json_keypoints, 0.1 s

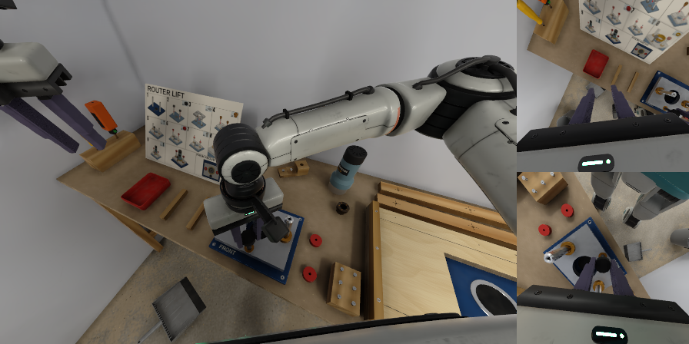R 316 -1 111, -1 1 -100, -31 95 1, 34. L 462 311 300, 20 2 -98, 9 -100 0, 40. Base. Head -6 47. Camera 149 -8 514, 68 -7 -73, -10 -99 0
{"right": {"points": [316.3, -1.6, 230.8, 324.1, -26.7, 110.6, 307.2, 24.8, 111.0]}, "left": {"points": [437.9, 308.4, 417.4, 465.1, 280.7, 299.9, 459.8, 340.8, 300.0]}, "base": [0.0, 0.0, 0.000], "head": [-0.103, 0.818]}

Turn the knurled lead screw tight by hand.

{"right": {"points": [316.3, -0.8, 230.8, 314.1, -11.0, 110.8, 317.2, 9.3, 110.8]}, "left": {"points": [437.6, 308.7, 417.6, 464.8, 280.9, 300.2, 459.5, 341.0, 300.2]}, "base": [0.2, 0.1, 0.000]}
